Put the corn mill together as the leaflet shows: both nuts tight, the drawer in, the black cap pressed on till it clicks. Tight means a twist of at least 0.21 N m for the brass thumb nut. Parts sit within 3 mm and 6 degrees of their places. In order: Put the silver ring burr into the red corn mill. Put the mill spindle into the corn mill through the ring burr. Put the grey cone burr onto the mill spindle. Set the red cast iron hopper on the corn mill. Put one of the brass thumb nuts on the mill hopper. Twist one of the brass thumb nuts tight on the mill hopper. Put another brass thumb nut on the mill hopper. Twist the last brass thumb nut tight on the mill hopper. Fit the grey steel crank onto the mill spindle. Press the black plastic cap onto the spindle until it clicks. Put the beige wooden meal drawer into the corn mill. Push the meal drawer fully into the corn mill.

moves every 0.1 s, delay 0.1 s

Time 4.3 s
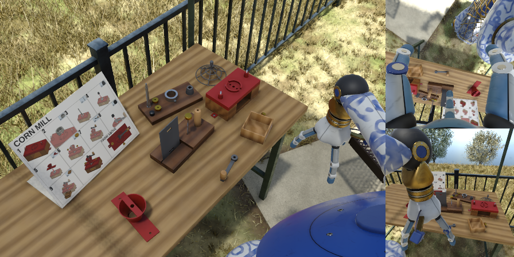C551 R593719408500600500417500445142t500418647i571541647m429541647e607665329

hold
R500497500
R500490500e500491500
R500482500e500482500
R500477500e500477500
R500475500e499477500
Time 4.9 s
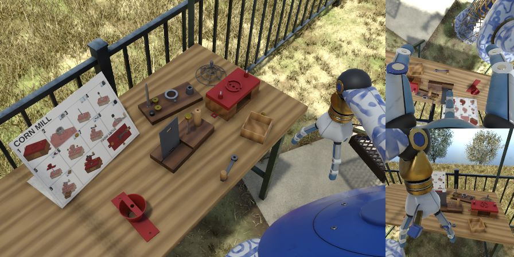C551 R593712408500600500417500445142t500418647i571541647m429541647e606659329

R500475500e499478500
R500480500e500479500
R500488500e501482500
hold
hold
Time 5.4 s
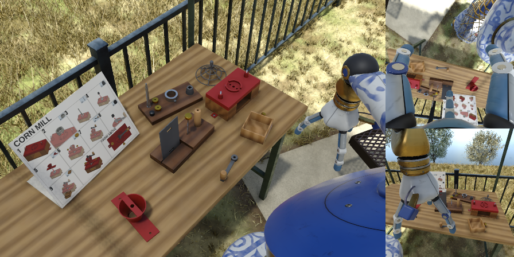C551 R593703408500600500417500445142t500418647i571541647m429541647e606649329

hold
hold
hold
B501499501
B506497502
B512494505
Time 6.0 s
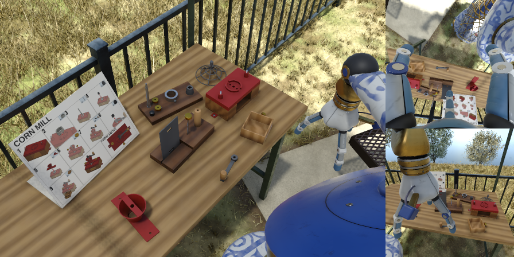C551 R593703408500600500417500444142t500418647i571541647m429541647e606649330

B519490508
B526486512
B531483514
B536481516
B541478518
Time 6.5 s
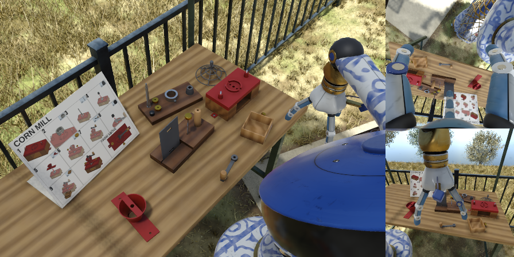C551 R588703423500600500419500441142t500418647i571541647m429541647e605649342

B545476520
B548475521
B550474522
B552473522
B551474522
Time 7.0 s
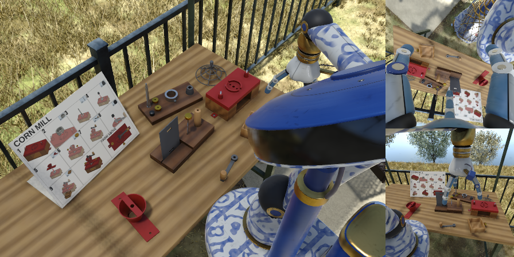C551 R576703456500600500424500435142t500418647i571541647m429541647e599649379

B550474522
B547475521
B545476520
B541479518
B536481515
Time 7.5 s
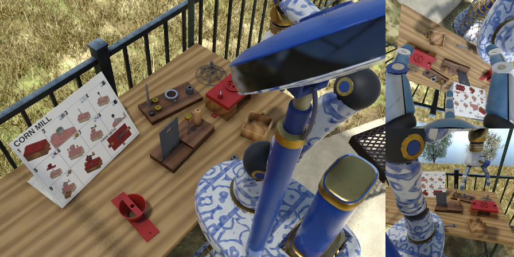C551 R563704483500600500430500429142t500418647i571541647m429541647e591649408

B530484513
B524487511
B518490508
B512494505
hold
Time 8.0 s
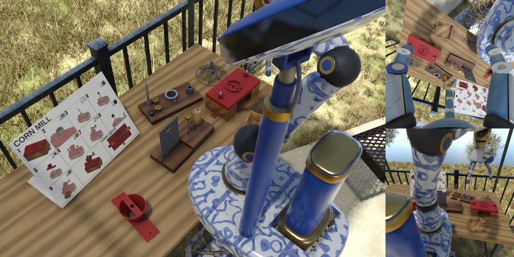C551 R556703496500600500432500426142t500418647i571541647m429541647e587649422

hold
hold
hold
hold
hold
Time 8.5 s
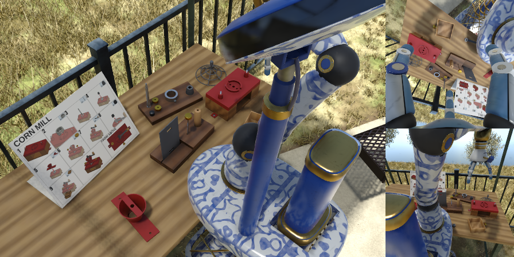C551 R555703496500600500432500426142t500418647i571541647m429541647e587649422

R495501503500501500500t500503500i497499500m503498500
R488505508500502500500t500509500i492496500m507496500
R477516514500504500500t500512500i490494500m510494500
R469528518500506500500t500510500i491494500m509495500
R465535521501507500500t500507500i491494500m509495500
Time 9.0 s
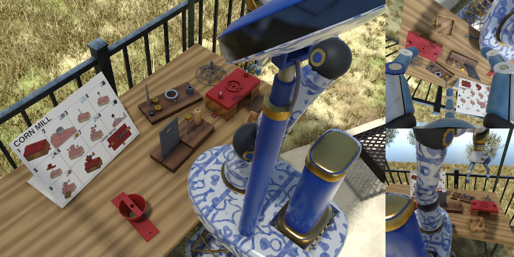C551 R549708500500600499429499430127t500429647i562536647m438536647e583647425

R464536522501507500500t500506500i491495500m509495500
R465534521501507500500t500505500i491495500m509495500
R466532521502507501500t500506500i491495500m509495500e472498528
R466533522502507501500t500507500i491495500m509495500e498508540
R466535523501507501500t500508500i491495500m509494500
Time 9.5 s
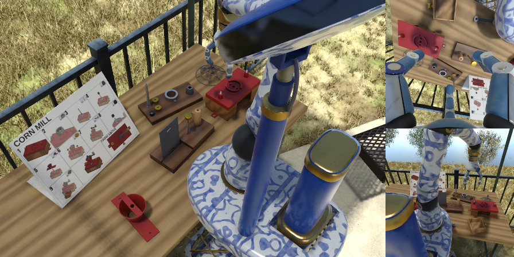C551 R530727511500600499420500439100t500438647i548528647m451528647e563642439

R464536524501507501500t500508500i496498500m504498500
R461538523501507500500t500508500i496498500m504498500
R462537522502507500500t500508500i497498500m503498500
R463537522502507500500t500498499i496498499m504498499
R463537522501507501500t500510498i482489496m518489496e478524540
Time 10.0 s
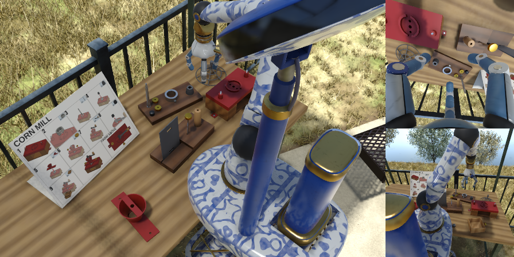C551 R510748525501600499413500451079t500450647i540523647m459523647e561655471

R463538522501507501500t500504500i499500500m501500500
R463537522502507500500
R464537521502507500500i508505501e477535535
R463537521501507500500t500499500i504502500m496502500e479541535
R464538522501507501500e479545532
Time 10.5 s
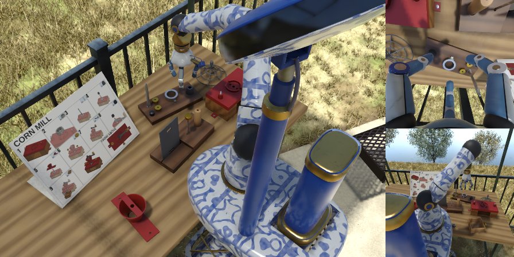C551 R491767537501600499407500463075t500454647i539523646m461523647e548673491

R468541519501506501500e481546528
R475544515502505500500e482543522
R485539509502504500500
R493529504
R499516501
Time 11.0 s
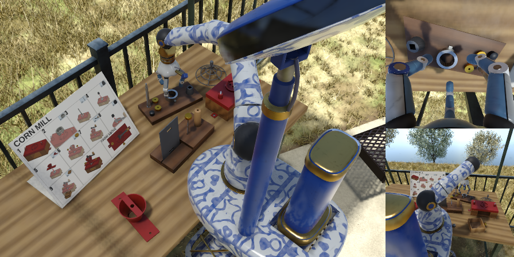C551 R480786544501600499405500470076t500454647i539523646m460523646e540691501

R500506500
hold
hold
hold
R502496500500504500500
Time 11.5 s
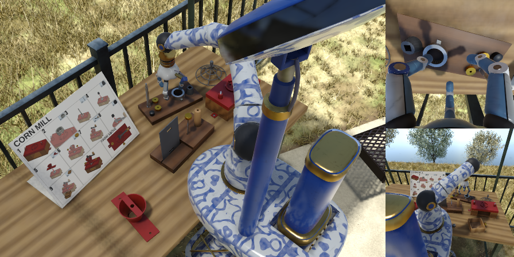C551 R480789544500600500405500470076t500454647i539523646m460523646e540693502

R503493501500508500500
R506495502500515500500
R508498503500522500500
R509499503500525500500e508500501
R508499503500525501500
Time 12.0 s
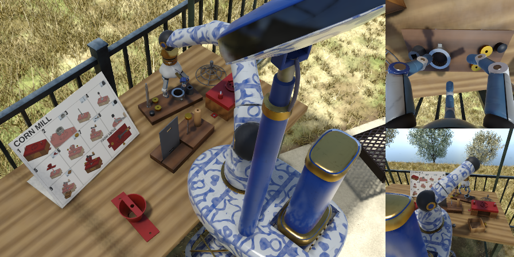C551 R482787545500600500400500496076t500454647i539523646m460523646e541691501

R509500504500526501500
R508501503500524500500e505500500
R506504502500518500500e505505502
R504506502500511500500e504506502
R502504501500506500500e502503501
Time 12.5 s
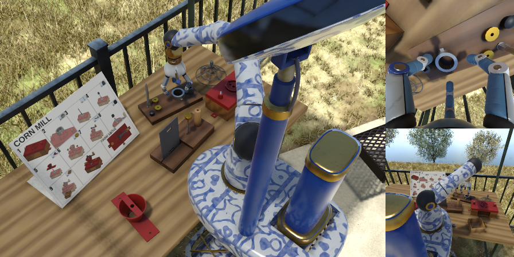C551 R487789546500600500407500537076t500454647i539523646m460523646e544692502

R501502500e501502501
hold
R500500500
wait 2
R502505502t500505500i496497500m504497500
R504511504
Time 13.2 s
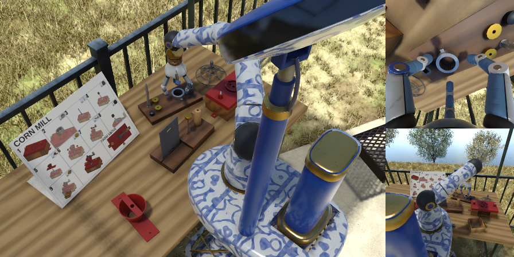C551 R487789546500600500408500539076t500454647i539523646m460523646e545693502

R504515504t500505500i496498500m504498500
R503514502501500500500t500505500i496498500m504498500
R501510500t500505500i496498500m504498500
R500505500t500505500i496498500m504498500
R500502500t500505500i496498500m504498500
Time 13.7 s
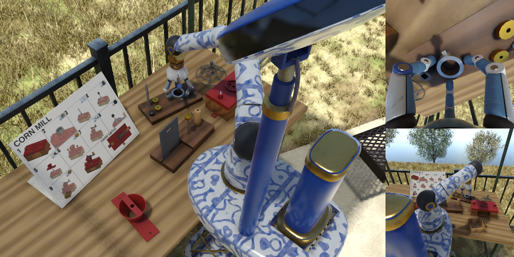C551 R488796548500600500408500539061t500462647i533519647m466519647e545697503

R500501500t500505500i496498500m504498500
Rt500505500i496498500m504497500
Rt500500499i496497500m504497500
Rt500507498i492495498m508495498
Rt500521492i476486489m524486489
Rt500532485i463479477m537479477
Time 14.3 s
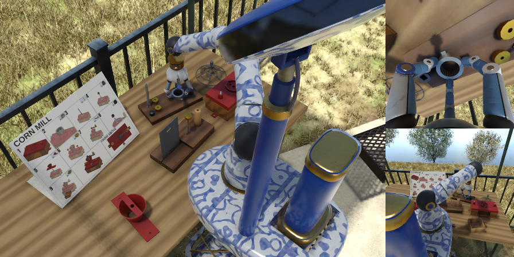C551 R488796548500600500408500539052t500467646i529517647m470517647e545697503

Rt500534483i460477474m540477474
Ri461477474
hold
Rt500532484
R500498500
R500492500
R501484500
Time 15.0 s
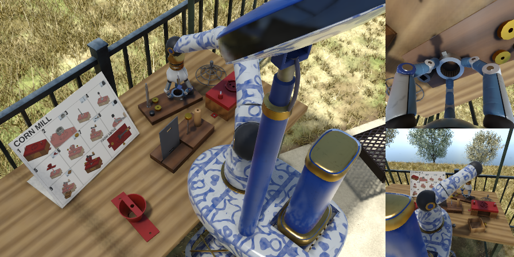C551 R488796548500600500408500539049t500469645i528517646m471517646e545697503

R504471500500499500500
R509461499
R523460499500497500500
R537466499499495500500
R548477498499493500500
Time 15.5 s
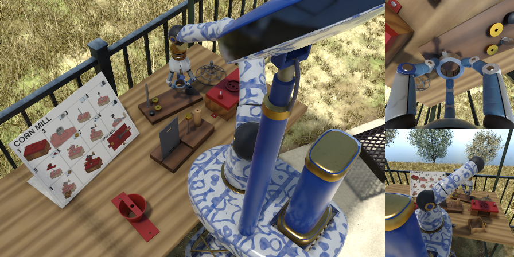C551 R495779547500600501407499536049t500469645i528517646m471517646e554685498

R554486497499492499500
R556491498499492499500
R557492498499492500500
R557493498499492500500
R555493497499492500500i462476475m540478474e532492481
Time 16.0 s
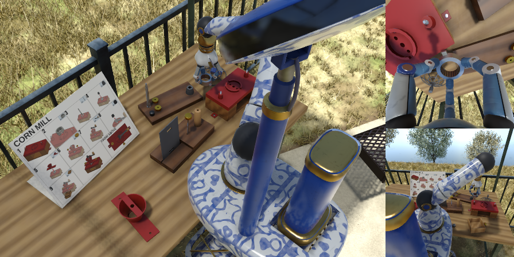C551 R524773546500600501402499522049t500469645i528517646m471517646e575679489

R554494498500492499500
R549497498500493499500
R531507498499496500500
R511516499499498500500
R501513500
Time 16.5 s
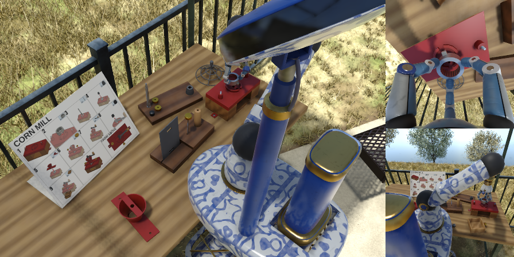C551 R546773544499600500401499510049t500469645i528517646m472517646e587679483

hold
R500500499
hold
hold
R502500501499500501500
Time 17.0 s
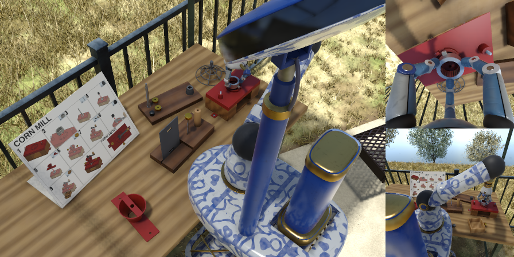C551 R546776544500600500400500510049t500469645i528517646m472517646e586680483

R504502502498500503500
R505503502498500504500
R504502502498500503500
R502502501
R500502501499500501500
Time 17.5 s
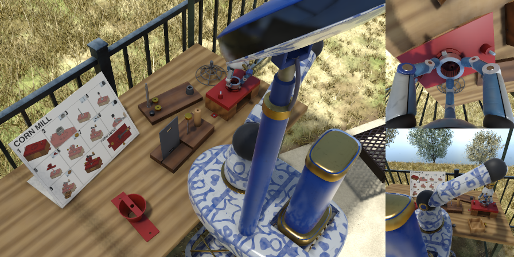C551 R548777545495600497401496510049t500469645i528517646m472517646e589683484

R500501500
R500501500
R501500501
R501500501501500499500
R500500500502500498500t500531485i462475474
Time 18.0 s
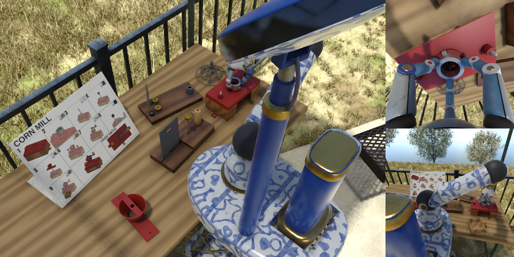C551 R548778546494600496401495510049t500469645i528517646m472517646e589684484

R499500499503500497500
R499500499504500497500
R499500499503499497500
R500499499501498499500
R500500499500500500500
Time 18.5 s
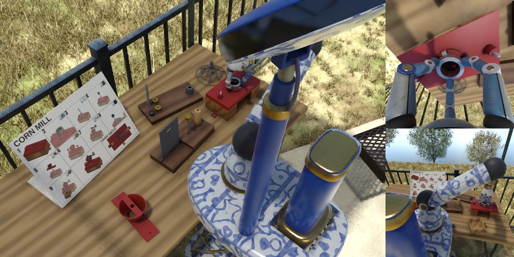C551 R548779545499600501400499509048t500469645i528516646m472517646e588681484

R500500499500503500500
R500501500500503500500
R500502500500500500500
R500503500
R500503500
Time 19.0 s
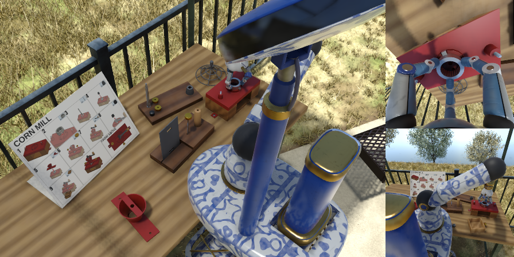C551 R548780545499600501401499510048t500469645i529516646m472517646e588682484

R500502499
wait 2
R500501500t500524490i469481483m531481483
Rt500509497i488493496m512493496
Rt500499500i500500501m500500501
R500499500t500499500i501500500m499501500
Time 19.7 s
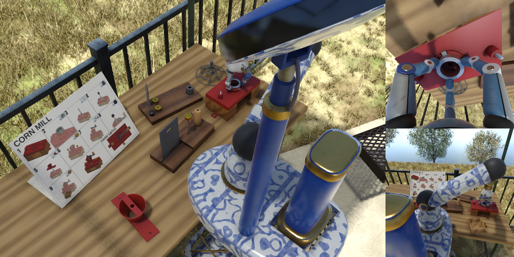C551 R548780545499600501401499510050t500468646i529517646m471517646e588682484

R500493500t500499500i501501500m499501500
R498485499t500499500i501501500m499501500
R487478497t500495500i504503500m496502500
R473477495t500493501i505503500m495503500
R458482494
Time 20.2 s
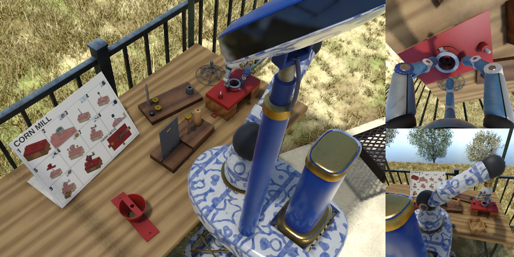C551 R542772544499600501401499510061t500462646i533520647m467520647e585678483

R451489492m497501500
R447493491t500498500
R445492490t500499500i501500500e468495511
R445492490e466496510
R446492491
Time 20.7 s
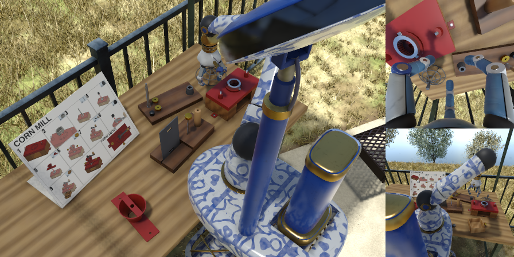C551 R514767540500600501401500510066t500459647i536521646m464521647e569675488

R446492491
R447493490
R446493490
R446493490
R446492490
